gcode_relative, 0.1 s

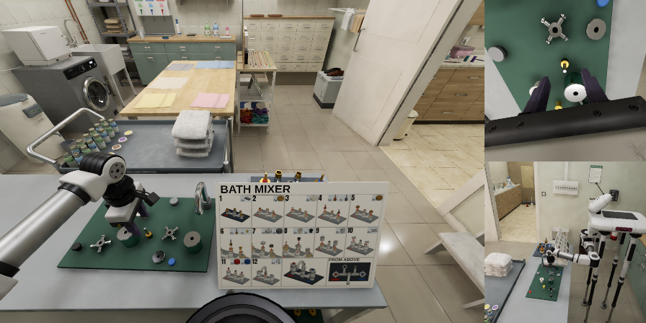R 552 301 956, 0 0 -100, -100 -5 0, 51. Base. Camera 254 0 1461, 75 0 -66, 0 -100 0

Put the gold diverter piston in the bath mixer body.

G91 G1 X-0.1 Y0.1 Z-4.6 A0.0 B-0.2 C0.0 S51.3
